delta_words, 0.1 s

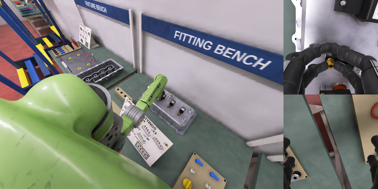R 460 640 -287, 0 100 0, -45 0 89, 126, tips 18 -74 147, 18 74 147, -18 74 147, -18 -74 147. L 151 709 492, 10 99 10, 58 -14 80, 0, tips 19 5 145, 18 -5 145, -18 -10 145, -18 12 147. Base. Head 38 53. Camera 807, 0 80 60, 100 0 0

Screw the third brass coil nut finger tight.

R right 0i500500500m500500500 L right 3 up 1 away 3 tipaway 1 cw 11 tipleft 1t500479486i500531479m500533479r500464477 B500500500 E499500
